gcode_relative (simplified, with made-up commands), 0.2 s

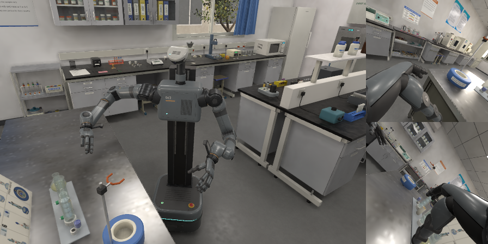R 457 -466 165, 56 6 -83, 71 47 52, 96, tips 17 -13 122, 29 106 123, 6 107 125, -13 40 67. L 562 125 119, 35 -79 -51, -91 -41 -1, 96, tips 17 13 122, 29 -106 124, 6 -107 125, -18 -107 121. Base. Camera 1423 123 887, -88 -6 -46, -9 100 3

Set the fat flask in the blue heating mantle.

T1 G91 G1 X7.0 Y-13.0 Z0.3 A17.8 B7.5 C-8.5 S96.0
